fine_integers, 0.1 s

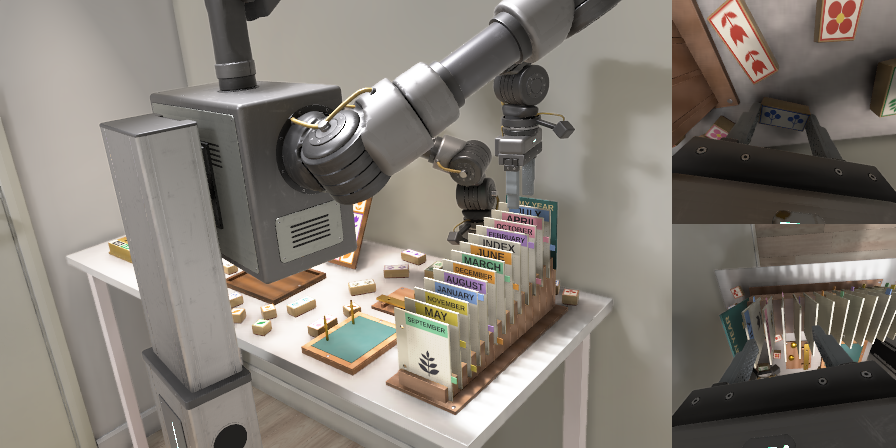R 499 -211 1083, -1 0 -100, -94 -35 0, 76. L 599 -31 826, 10 -2 -99, 22 98 0, 62. Base. Camera -401 -918 1452, 52 78 -33, 81 -58 -11
49938,-21095,108345,25750,-17964,-85,7602,59884,-3053,82596,3296,30220,-112,6200,0,0,0

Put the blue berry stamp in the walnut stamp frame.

50663,-21204,108475,25900,-18068,-132,5102,59884,-3015,83627,3296,30219,-116,5400,14,0,2
